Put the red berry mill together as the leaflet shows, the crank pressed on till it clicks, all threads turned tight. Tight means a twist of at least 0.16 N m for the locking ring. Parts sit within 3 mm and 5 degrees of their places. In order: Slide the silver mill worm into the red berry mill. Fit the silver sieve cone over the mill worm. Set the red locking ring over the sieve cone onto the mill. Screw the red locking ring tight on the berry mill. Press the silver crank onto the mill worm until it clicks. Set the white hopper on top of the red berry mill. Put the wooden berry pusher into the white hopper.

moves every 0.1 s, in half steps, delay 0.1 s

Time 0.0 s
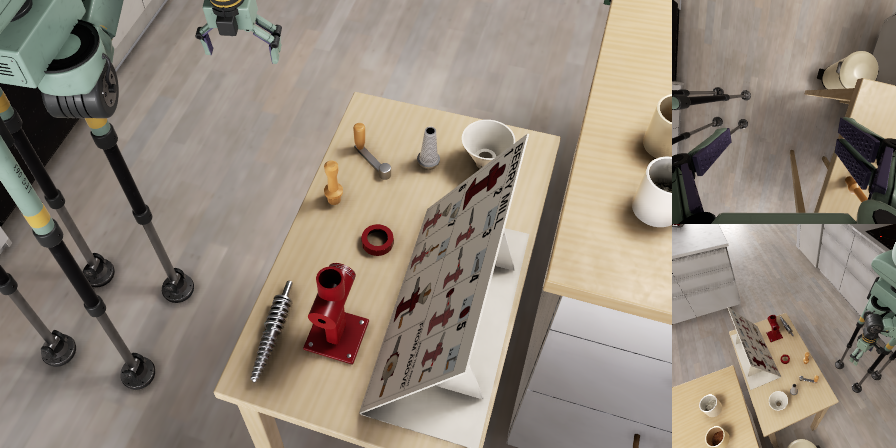C555 R440752526502599512599499487120e380714584

hold
B502498495
B507494483
B514488466
B520482450
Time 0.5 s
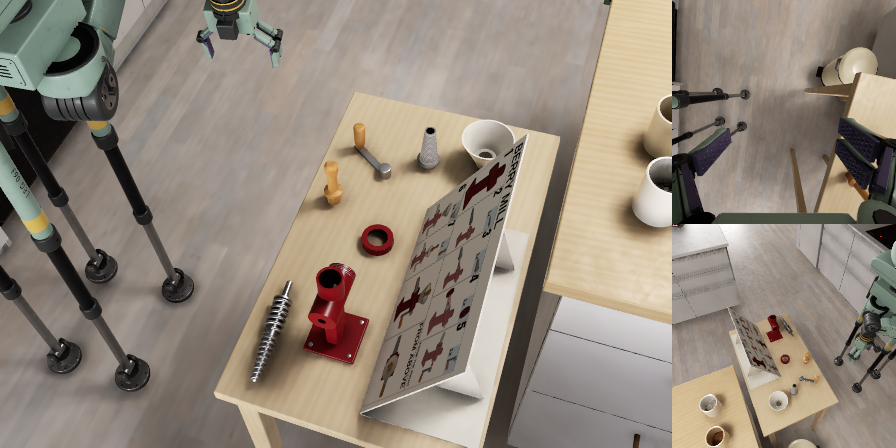C555 R442752521503599511599499484120e382714582

B525477439
B527475433
B528474430
B527475433
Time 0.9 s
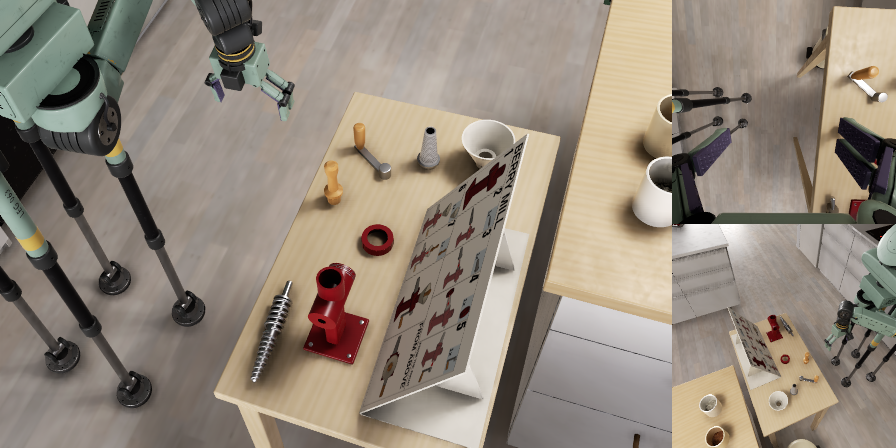C555 R448752487505599511594499467120e399714559

B523479443
B518484456
B511490472
B504496488
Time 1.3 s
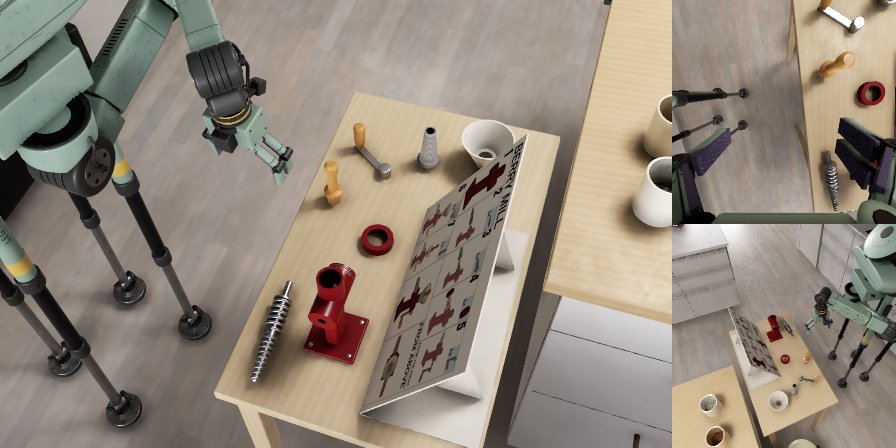C555 R449752456506599510588499453120e412714533

hold
hold
hold
hold
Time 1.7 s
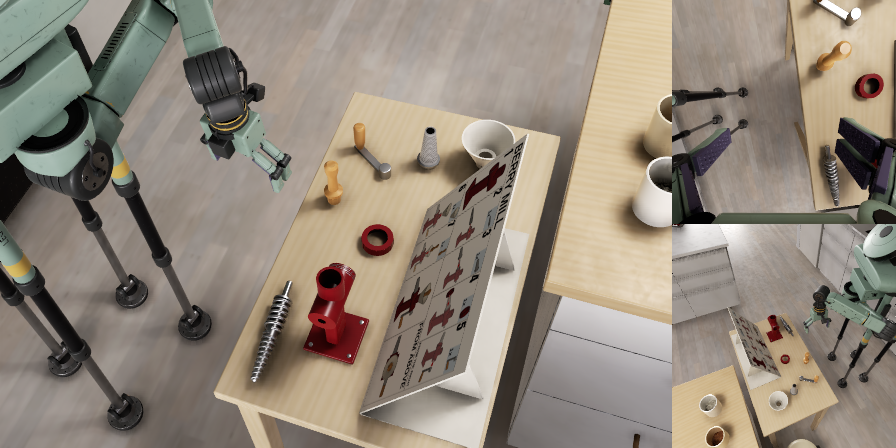C555 R448752454506599510588499452120e413714530

hold
R501500498500502500500
R502500485499510497500
R506502469499518495500
R508502454499528490500
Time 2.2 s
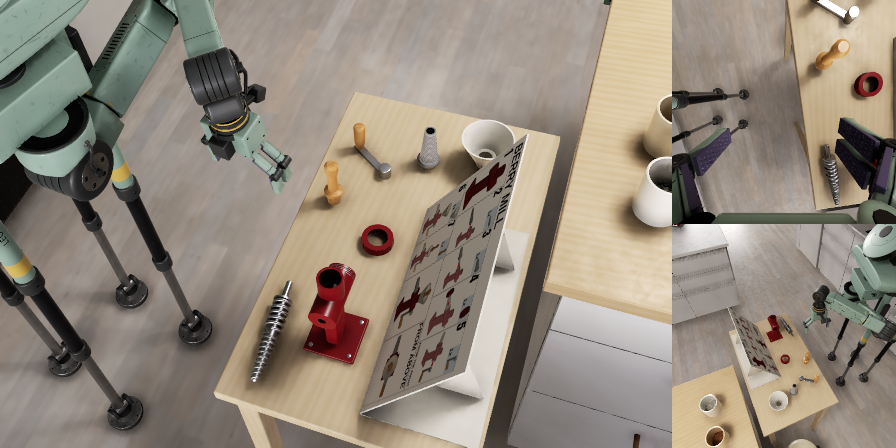C555 R449752453507599510587499450120e414714529

R510502446498534487500
R511502442498538487500
R511502444500538488500
R510502446503538488500
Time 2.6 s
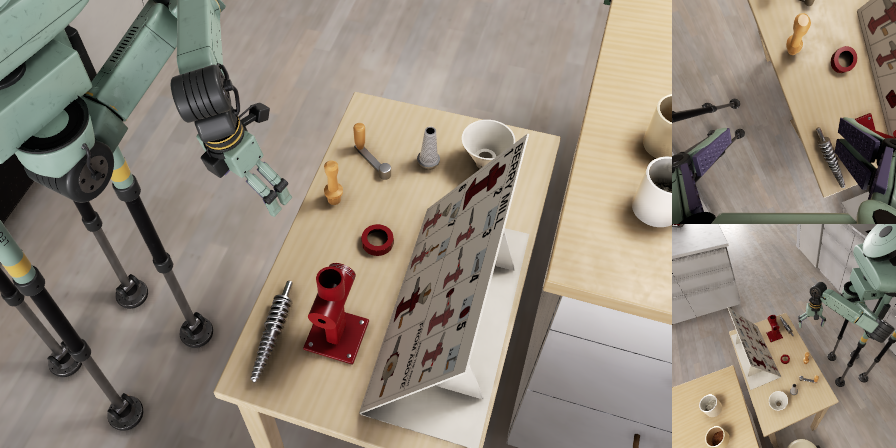C555 R451752443517598506573492432120e421714524

R510502450503538488500
R508502449504538489500
R508502454504538489494
R507502456506538490500
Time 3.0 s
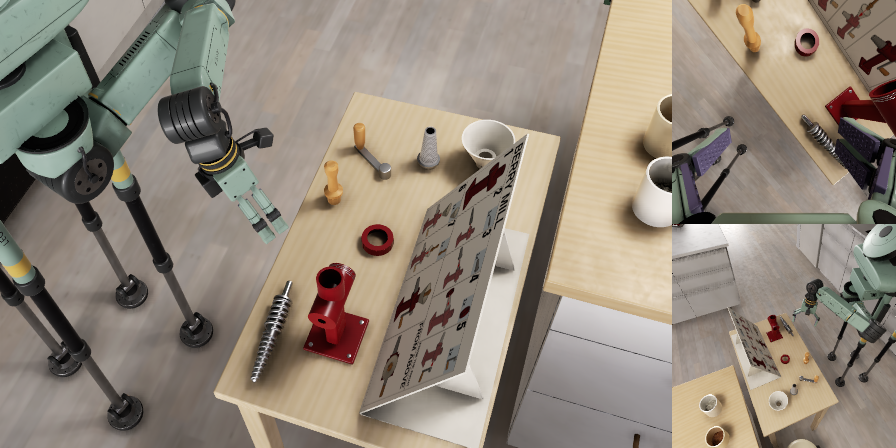C555 R453753432526597503550489414120e429713518

R508502458506538490488e530508471
R507502460508538491500
R506504462508538491493
R505504464509538492500
